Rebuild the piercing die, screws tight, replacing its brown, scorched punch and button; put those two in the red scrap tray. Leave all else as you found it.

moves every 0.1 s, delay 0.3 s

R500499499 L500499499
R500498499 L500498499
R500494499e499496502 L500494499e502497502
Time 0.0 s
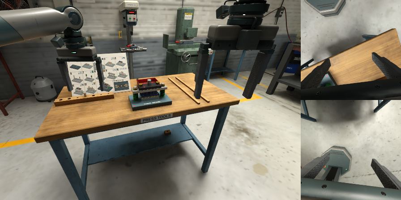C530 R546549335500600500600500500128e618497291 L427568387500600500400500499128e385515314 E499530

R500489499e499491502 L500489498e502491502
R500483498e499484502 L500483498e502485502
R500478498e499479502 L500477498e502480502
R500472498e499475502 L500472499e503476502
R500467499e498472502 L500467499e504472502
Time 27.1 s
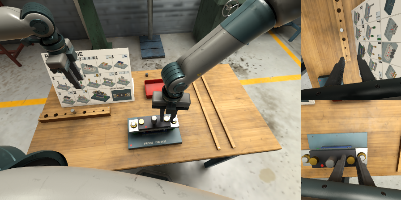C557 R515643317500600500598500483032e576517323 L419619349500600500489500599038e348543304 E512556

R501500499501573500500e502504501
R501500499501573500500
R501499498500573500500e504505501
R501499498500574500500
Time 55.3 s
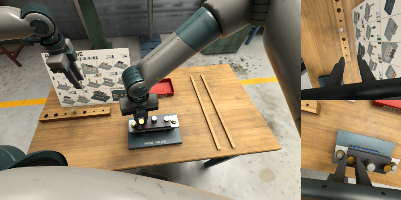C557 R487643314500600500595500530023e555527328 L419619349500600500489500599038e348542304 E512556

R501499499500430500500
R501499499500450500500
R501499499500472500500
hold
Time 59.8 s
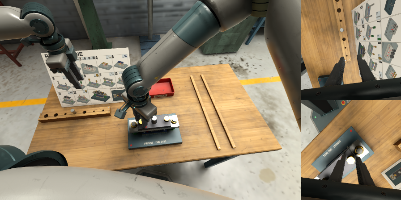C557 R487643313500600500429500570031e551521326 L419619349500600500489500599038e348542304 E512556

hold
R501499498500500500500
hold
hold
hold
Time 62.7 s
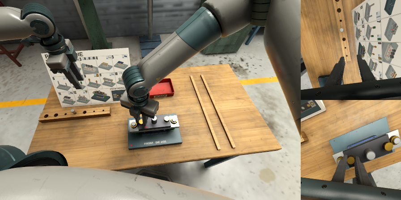C557 R487643314500600500595500469023e555526327 L419619349500600500489500599038e348542304 E512556

R501499498500426500500e501504501
R501499498500426500500
R501499498500426500500e498501500
R501499499500430500500
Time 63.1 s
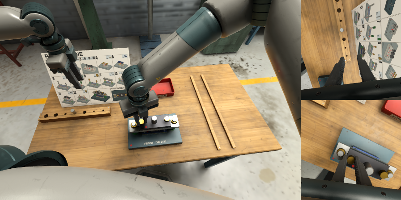C557 R487642313500600500587500549023e556527327 L419619349500600500489500599038e348542304 E512556

R501499499500449500500
hold
hold
hold
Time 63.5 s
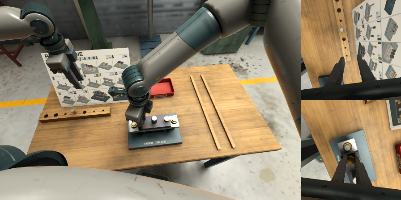C557 R487642313500600500525500597023e556527328 L419619349500600500489500599038e348542304 E512556

hold
hold
R501499499500500500510
R501499499500500500509
hold
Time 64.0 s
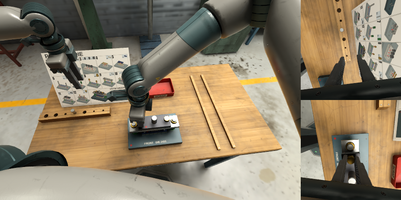C557 R487642314500600500510500600023e556528328 L419619349500600500489500599038e348542304 E512556

hold
R501500498500512500500
R501500498501534500500
R501500498501555500500e498499500
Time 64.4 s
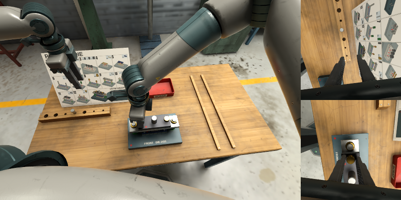C557 R487642314500600500510500600032e556528328 L419619349500600500489500599038e348542304 E512556

R501499498500568500500
R501499499500572500500e499499500
R501499499500573500500
R501499499500573500500e497498499
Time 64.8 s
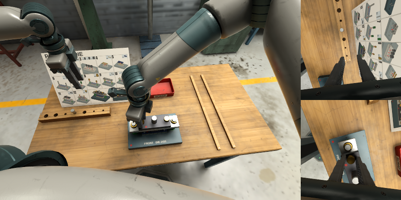C557 R487643313500600500538500593032e556528328 L419619349500600500489500599038e348542304 E512556

R501499499500574500500
R501499498500574500500
R501500498500574500500e498499500
R501500498500573500500
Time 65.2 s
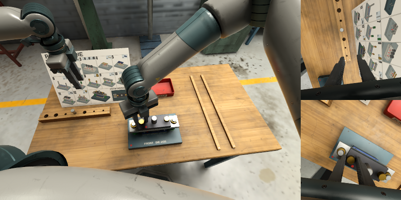C557 R487643314500600500593500536032e555527328 L419619349500600500489500599038e348542304 E512556

R501500499500573500500
R500499499501574500500e499499500
R500499499501574500500e496498499
R500499498501574500500
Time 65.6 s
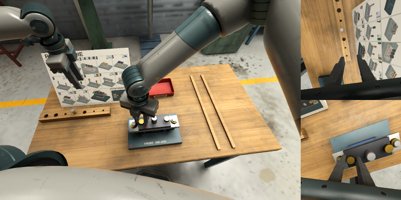C557 R487643313500600500590500455032e555526327 L419619349500600500489500599038e348542304 E512556

R501499498500573500500e498497499
R501499498500573500500
R501499499500573500500
R501500499501574500500e498499500
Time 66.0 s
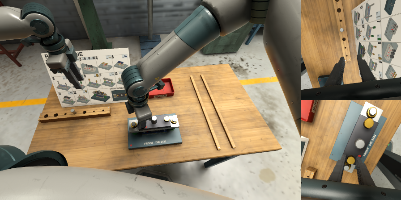C557 R487643314500600500527500404032e554525327 L419619349500600500489500599038e348542304 E512556

R501500499501574500500e496496499
R501500499501574500500
R501499498500573500500
R501499498500573500500e498497499
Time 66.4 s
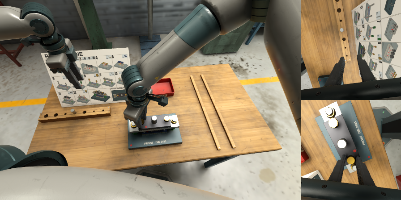C557 R487643314500600500448500415032e553524327 L419619349500600500489500599038e348542304 E512556

R501499499500573500500
R501499499501574500500
R501499499501574500500e496496499
R501499499501561500500
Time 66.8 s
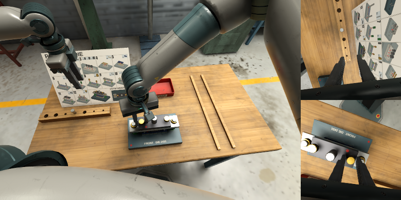C557 R487643313500600500402500481032e553523327 L419619349500600500489500599038e348542304 E512556

R501499499500539500500
hold
hold
hold
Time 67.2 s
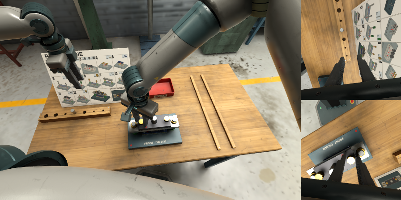C557 R487643314500600500418500558032e551521326 L419619349500600500489500599038e348542304 E512556

hold
R500500498500500500468
hold
hold
hold
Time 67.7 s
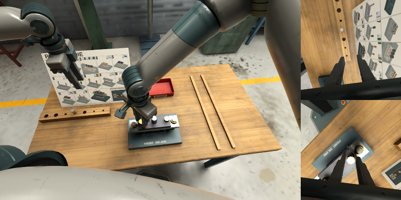C557 R487643314500600500428500570032e551521326 L419619349500600500489500599038e348542304 E512556

hold
R501499499
R501499499500496500500
R501499499500477500500
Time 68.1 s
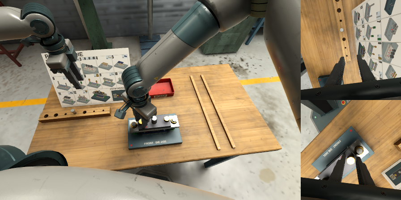C557 R487643313500600500429501570023e551522326 L419619349500600500489500599038e348542304 E512556

R501499499500455500500e502502501
R501499499500437501500
R501499499500430501500
R501499499500427501500e503504501
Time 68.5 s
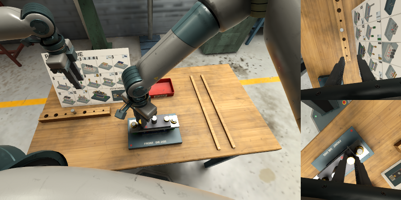C557 R487643313500600500424501565022e551522326 L419619349500600500489500599038e348542304 E512556

R501499499500427501500
R501499499500426500500
R501499499500427500500
R501499499500426500500e504505502
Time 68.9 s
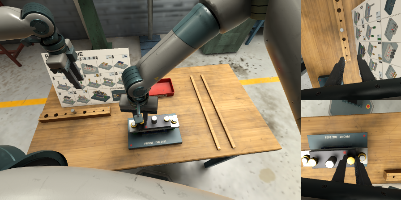C557 R487643314500600500400500498022e552523327 L419619349500600500489500599038e348542304 E512556

R501499499500427501500
R501499499500426500500
R501499499500426500500e502504501
R501499499500426500500
